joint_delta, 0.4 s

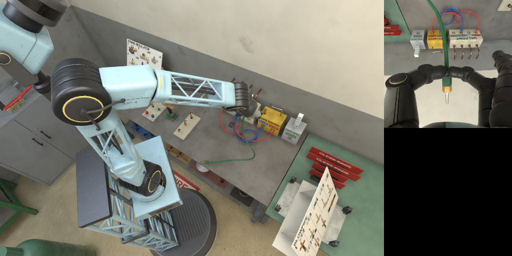R joints -48 0 -45 128 35 34 -146, 592 119 533, 36 35 -87, -56 83 10, 1, tips 0 -15 157, 30 95 176, 0 10 160, -30 108 170. Torso joints 679. Base. Camera 278 -404 1344, 6 55 -84, 94 -32 -15

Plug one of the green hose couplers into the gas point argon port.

R508514504434503538496499t500519487i500500500m500468475r500500501 B500500500
